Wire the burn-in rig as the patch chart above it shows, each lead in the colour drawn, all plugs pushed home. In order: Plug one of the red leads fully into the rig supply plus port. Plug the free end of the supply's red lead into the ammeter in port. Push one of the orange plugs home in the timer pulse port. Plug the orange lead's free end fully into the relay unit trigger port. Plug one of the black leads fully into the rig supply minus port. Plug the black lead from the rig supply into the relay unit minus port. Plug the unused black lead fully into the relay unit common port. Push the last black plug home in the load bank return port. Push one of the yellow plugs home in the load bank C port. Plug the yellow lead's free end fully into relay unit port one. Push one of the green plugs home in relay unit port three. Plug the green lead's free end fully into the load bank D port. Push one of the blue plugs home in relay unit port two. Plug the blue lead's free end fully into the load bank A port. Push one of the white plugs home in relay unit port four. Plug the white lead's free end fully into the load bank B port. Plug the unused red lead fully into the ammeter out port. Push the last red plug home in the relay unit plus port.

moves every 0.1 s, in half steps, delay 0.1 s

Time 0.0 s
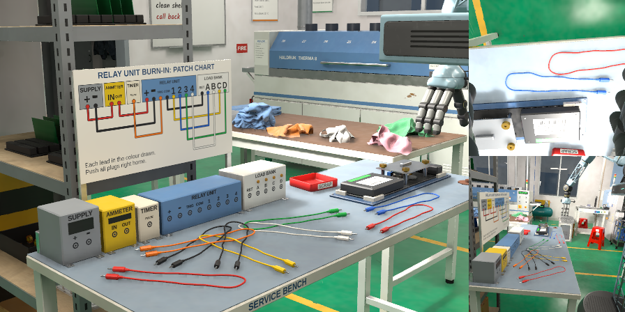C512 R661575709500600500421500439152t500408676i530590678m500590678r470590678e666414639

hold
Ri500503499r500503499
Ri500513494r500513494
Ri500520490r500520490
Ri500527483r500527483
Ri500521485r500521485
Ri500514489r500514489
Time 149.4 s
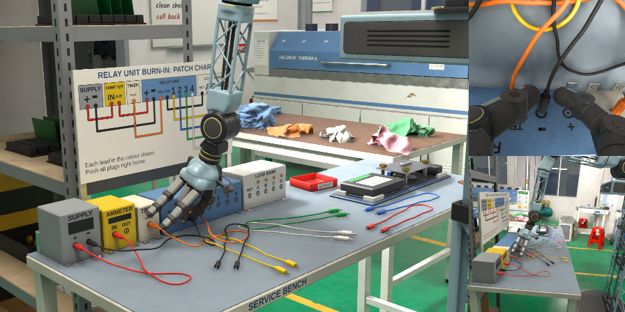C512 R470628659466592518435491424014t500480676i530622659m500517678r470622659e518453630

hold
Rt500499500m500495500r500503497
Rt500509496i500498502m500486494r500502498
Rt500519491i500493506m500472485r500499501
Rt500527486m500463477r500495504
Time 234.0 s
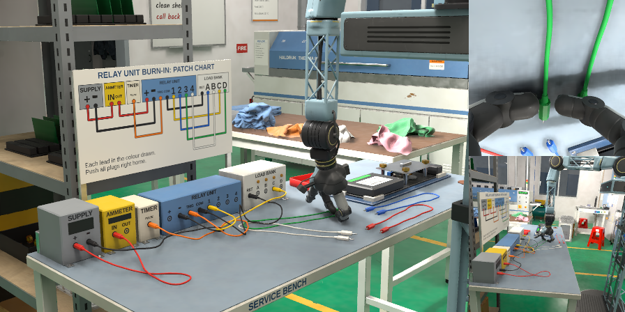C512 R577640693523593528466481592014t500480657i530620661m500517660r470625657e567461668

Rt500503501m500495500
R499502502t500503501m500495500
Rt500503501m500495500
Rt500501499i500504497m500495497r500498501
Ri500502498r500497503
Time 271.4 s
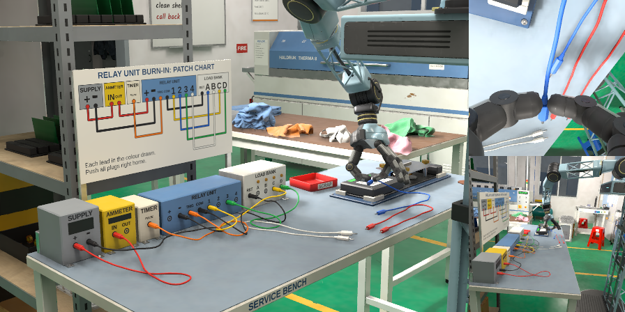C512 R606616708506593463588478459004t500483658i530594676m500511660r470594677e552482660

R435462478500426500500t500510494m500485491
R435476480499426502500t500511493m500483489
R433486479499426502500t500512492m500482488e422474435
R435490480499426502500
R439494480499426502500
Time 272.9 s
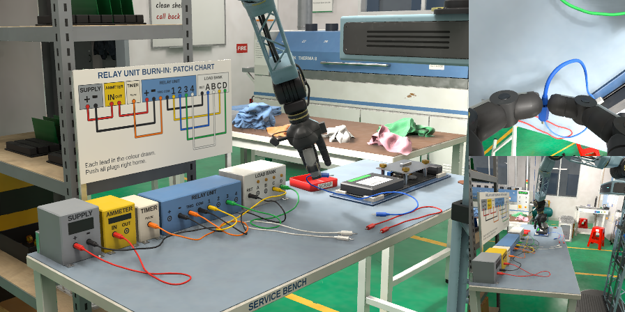C512 R562610695531594512507485599004t500483658i530594676m500511660r470595676e514452624

R448504484496426500500
R447504486496428500500
R448504484496428500500
R448504484497428501500
R448504484497428501500
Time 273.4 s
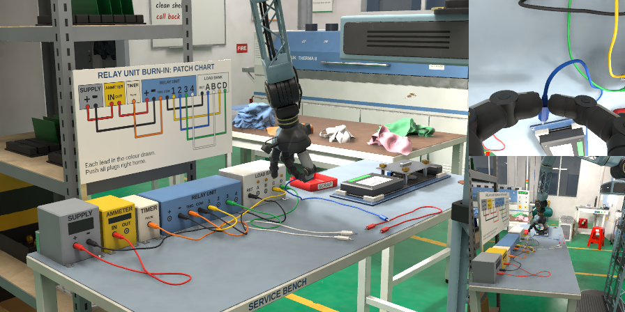C512 R548611691519595525445489583004t500483658i530594676m500511660r470595676e520441629

R446506483496428500500
R446504483496428498500
R444506482498428499500
R444506482498428499500
R442508483498428499500
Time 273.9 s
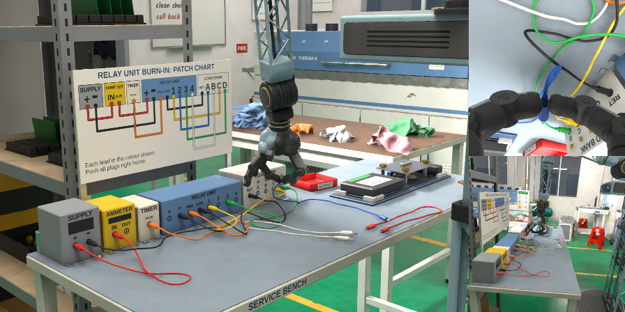C512 R534612687503595530406492534004t500483658i530594676m500511660r470595676e529435636

R439508484498428499500
R437512483498428499500
R436514483498426499500
R432520481498428499500
R427526481500428500500
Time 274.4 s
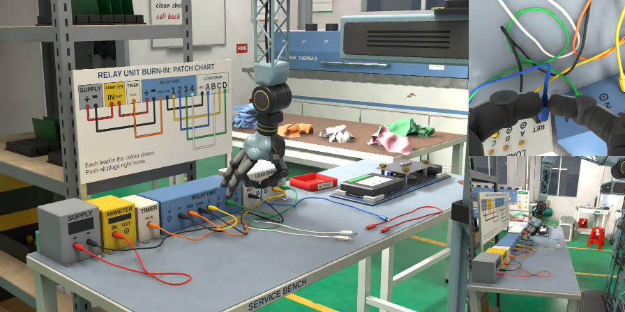C512 R517615682486596525405494470004t500483658i530594676m500511660r470595676e533436641

R426540485500430500500
R434550491499438502500
R454554500499458502500
R476548505499480502500
R490534502
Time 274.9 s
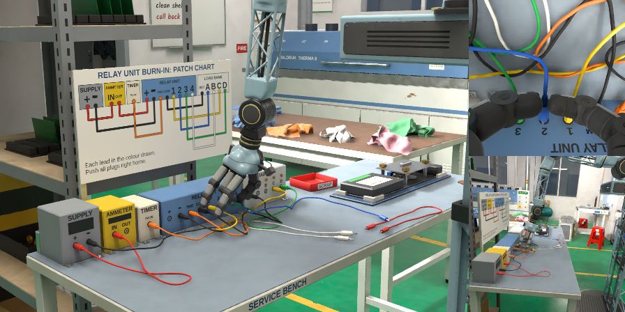C512 R501626680477596516431495428004t500483658i530594676m500511660r470595676e538447648

R497520503
Rt500509494m500486492r500499501
Rt500506496i500499500m500492495r500498501
R501500498r500499501
Ri500501500
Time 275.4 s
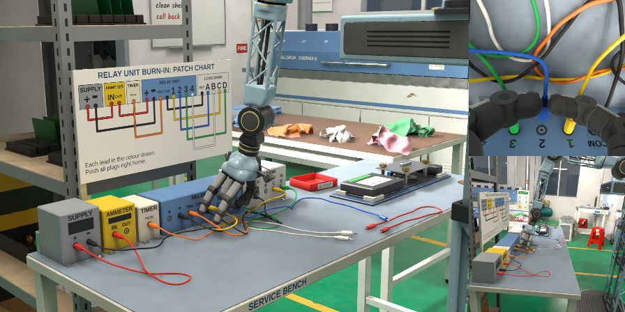C512 R500630680476596515432494427004t500483658i530593677m500511661r470594676e538452650

Ri500501500
Rm500491495
hold
R498500504
R493500510
R487500514
R484498517t500507496m500489494
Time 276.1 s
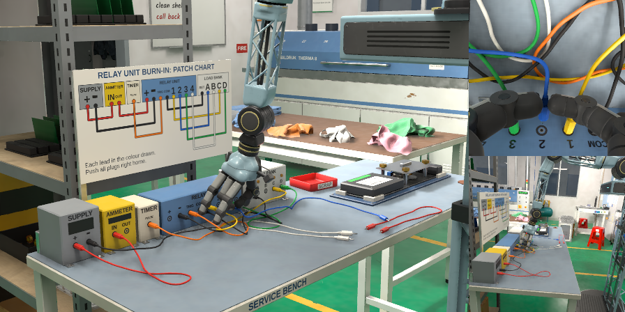C512 R500630680476596515432494427004t500483658i530594676m500511661r470595677e539452650

R480500520t500508495m500487493r500499500
R479502519t500509494m500486491
R476502520t500510494m500483489
R473500521t500511493m500482488
R472498523500516500500t500512493m500481488
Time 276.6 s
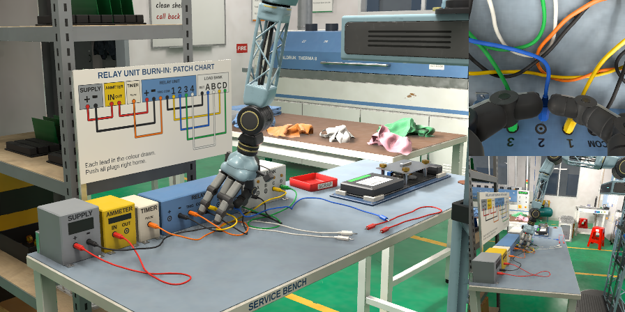C512 R499631682475596513436494423004t500483658i530594676m500511661r470597675e542454653

R470496524
R470496524
hold
hold
R474496519502526501500
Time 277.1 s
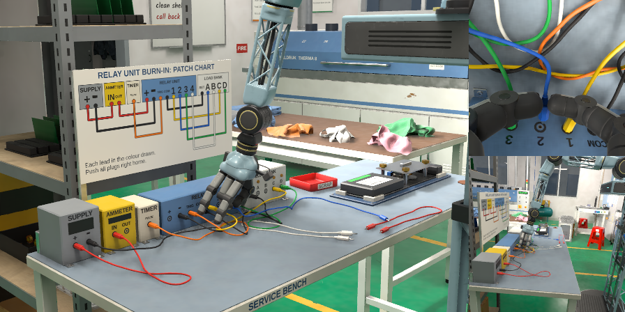C512 R499631683475596511440494421004t500483658i530594676m500511661r470598675e545455655

hold
hold
R478498516
R482498512
R486496507
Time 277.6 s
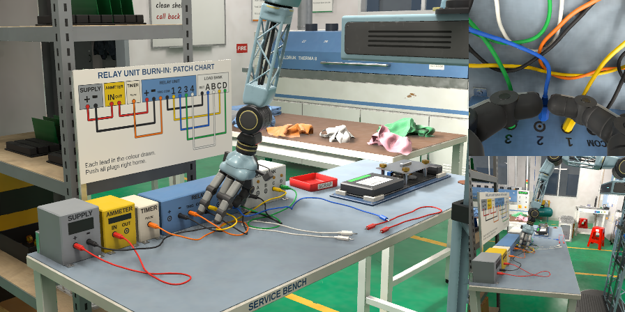C512 R499631683475596512440494420004t500483658i530594676m500511661r470598675e545455655

R491496500
R493496501
R495498502
hold
hold
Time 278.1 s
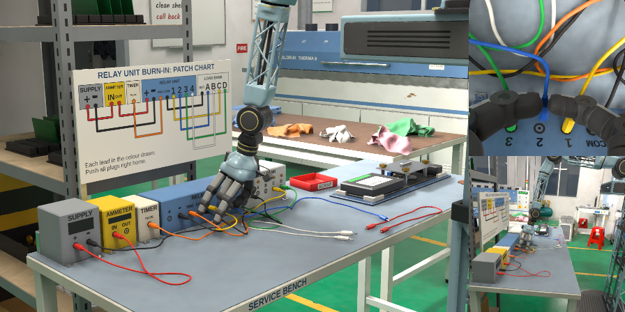C512 R499630681476596513436494424004t500483658i530594676m500511661r470596675e541453652

hold
hold
R491496511
R491492516
R488492517
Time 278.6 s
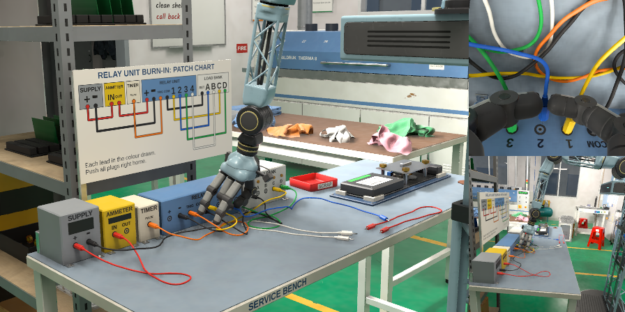C512 R500630681476596514435494425004t500483658i530594676m500511661r470597675e541453652

R486494518
R484496517
R484496517
R481498518
R476502520
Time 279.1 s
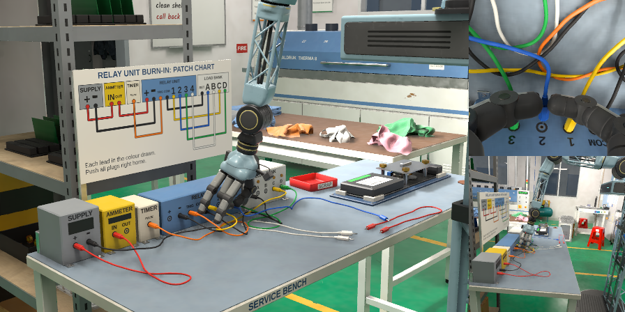C512 R500630682476596513436495423004t500483658i530594676m500511661r470598675e542453653

R473500521501524503500
R468498523501530503500
R465496526
R461494529502530501500
R463496530
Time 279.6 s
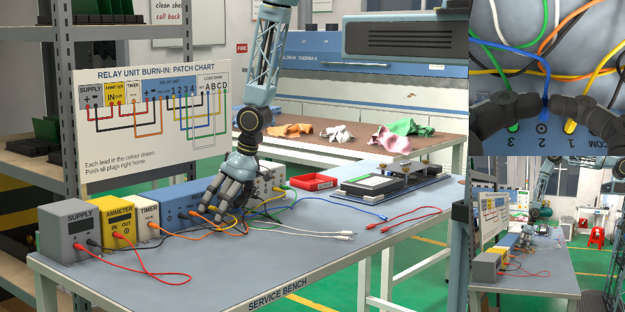C512 R499630682476596513437494423004t500483658i530594676m500511661r470599674e543454654

hold
R464496528
hold
hold
R468496523
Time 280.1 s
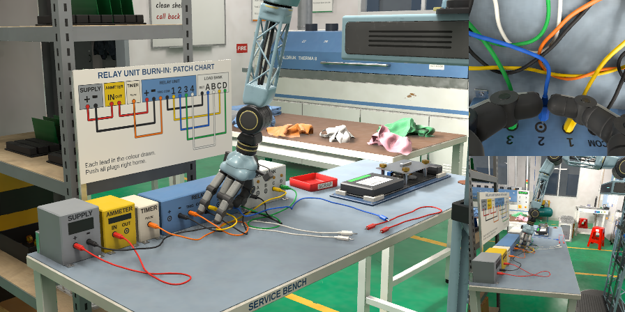C512 R499630683476596512438494422004t500483658i530594676m500511661r470599674e544454654

R472496518
R478496515
R483496508
R485496509
R485496509
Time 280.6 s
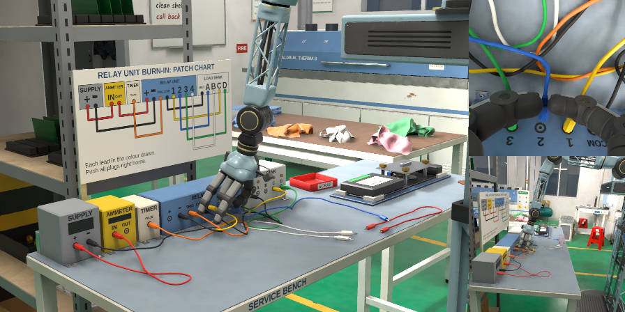C512 R499630682476596513436494423004t500483658i530594676m500511661r470598674e542454653

hold
R483498514
hold
hold
R489498510499520502500
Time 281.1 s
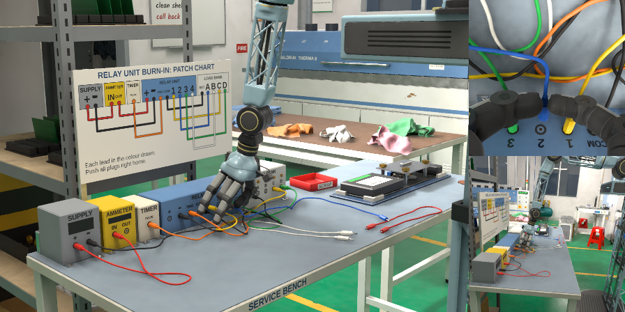C512 R500630681476596514433494426004t500483658i530594676m500511661r470598675e540453651

R493498506496516505500
R500498500492512508500
R503496499490508509500
R503496499492508508500
Rt500510493m500483489
